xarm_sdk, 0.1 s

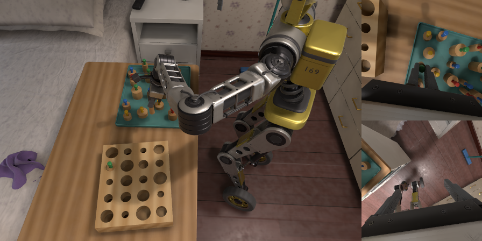R 380 -270 250, 0 0 -100, 0 -100 0, 110. L 436 324 117, 28 14 -95, 44 -90 0, 14. Base. Camera 13 878 923, 28 -53 -80, -89 -46 -1
right.set_servo_cartesian([379.6, -270.1, 249.7, -180.0, -0.1, -0.1])
right.set_gripper_position(850)
left.set_servo_cartesian([436.4, 324.1, 117.1, 180.0, -18.3, 26.2])
left.set_gripper_position(111)
base.move(0.0, 0.0, 0.0)

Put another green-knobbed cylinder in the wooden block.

right.set_servo_cartesian([379.4, -269.8, 249.6, -180.0, 0.0, -0.1])
left.set_servo_cartesian([432.4, 362.2, 153.1, 180.0, -18.3, 30.2])
left.set_gripper_position(2)
base.move(0.0, 0.1, 0.0)
